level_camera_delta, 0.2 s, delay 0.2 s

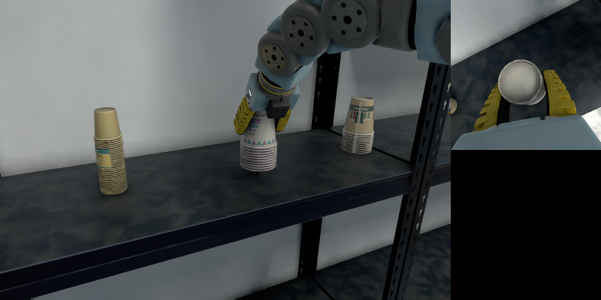R 68 206 689, -13 76 63, 98 -1 22, 60. Camera 316, 0 35 94, 100 0 0

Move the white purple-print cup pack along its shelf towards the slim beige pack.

R455518487499492501490
